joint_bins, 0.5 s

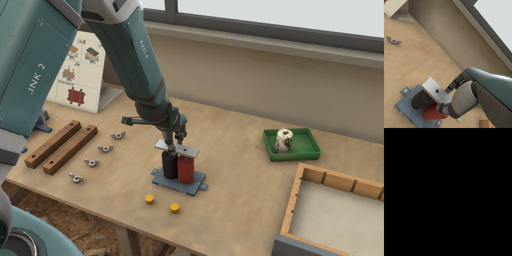R joints -1 43 117 -17 -5, 586 20 135, 0 -5 -100, 100 8 0, 16, tips 15 24 124, 16 66 125, 7 45 63. Torso joints 778. Camera -24 -341 737, 71 36 -61, 44 -90 -2

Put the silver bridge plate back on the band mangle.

129 132 127 124 134 2 128 128 128 128 128 128 128 128 128 128
